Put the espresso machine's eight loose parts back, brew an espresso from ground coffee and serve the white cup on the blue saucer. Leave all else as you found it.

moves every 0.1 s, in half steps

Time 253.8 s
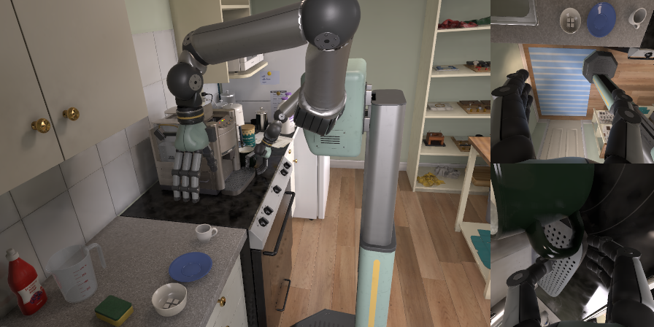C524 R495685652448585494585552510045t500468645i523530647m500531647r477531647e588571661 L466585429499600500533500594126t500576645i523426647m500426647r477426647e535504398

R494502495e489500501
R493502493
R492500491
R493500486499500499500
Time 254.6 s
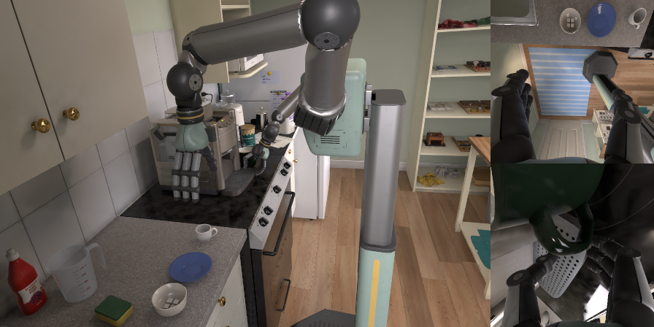C524 R493685649449586494585552510046t500468645i523531647m500531647r477531647e585571661 L466585429499600500533500594126t500576645i523426647m500426647r477426647e535504398

R493500486
hold
Ri500498500
hold
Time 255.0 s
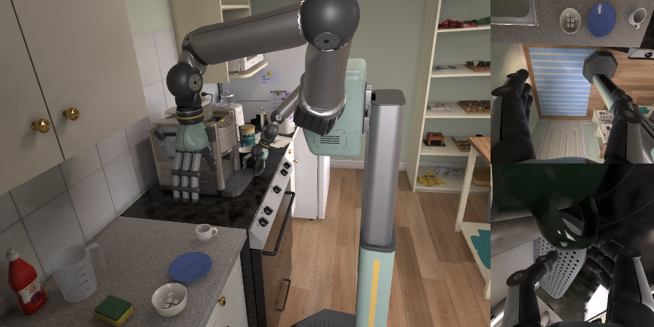C524 R492685648449586494585552510046t500468645i523531647m500531647r477530647e584572661 L466585429499600500533500594126t500576645i523426647m500426647r477426647e535504398

hold
R523496483t500497501i500501500m500502500r500503500
R543490466501502501500t500493500i500506499m500506500r500507500
R544486451500510503500t500490500i500510500m500509500r500510500
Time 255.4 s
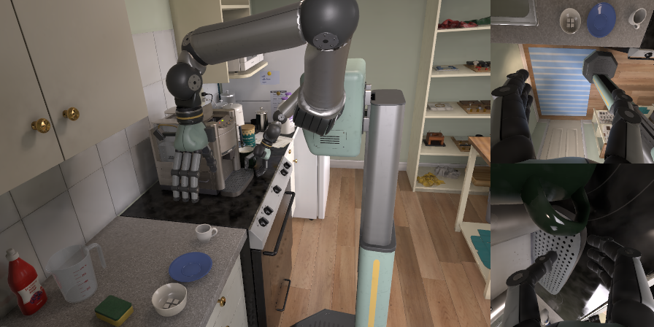C524 R496684645448585494585552509050t500466645i523533647m500533647r477533647e588571661 L465585429499600500533500594126t500576645i523426647m500426647r477426647e535504398

R529482440499518504500t500490500i500511500m500510500r500510500
R517478435500522506500i500507500
R512478436502522504500
R510480434500522506500
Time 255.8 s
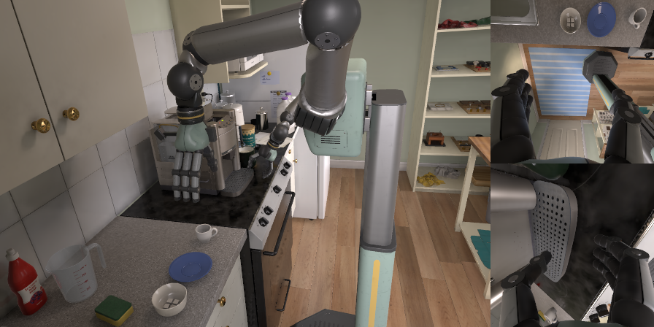C524 R501679632445584502583555497068t500457645i523542647m500542647r477542647e591571660 L466585429499600500533500594126t500576645i523426647m500426647r477426647e535504398

R509480439500520506500
R509488460500512503500
hold
hold
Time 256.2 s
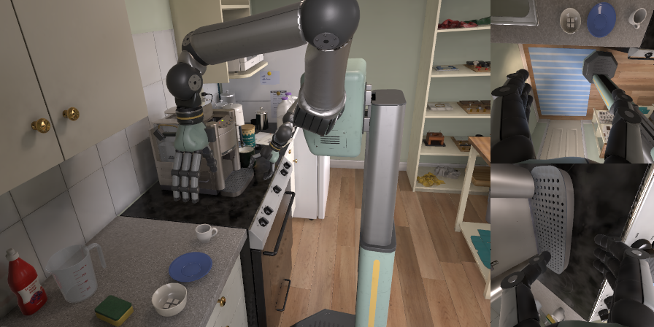C524 R502676624443582508581557489069t500456645i523543647m500543647r477543647e590573660 L466585429499600500533500594126t500576645i523426647m500426647r477426647e535504398

hold
hold
hold
R477496450489512504500t500496500i500503500m500504500r500504500e476502503
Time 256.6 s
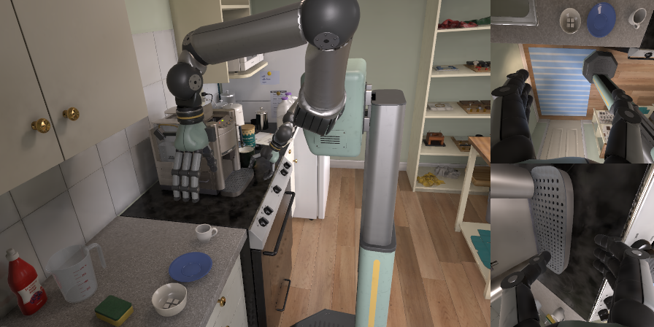C524 R502677624443582508581557489069t500456645i523543647m500543647r477543647e590573660 L466585429499600500533500594126t500576645i523426647m500426647r477426647e535504398

R457492403478524507500t500493500i500507500m500507500r500507500e432518499
R445492384474528509500t500490500i500509500m500509500r500509500
R446494386472528507500
R449492388472528507500
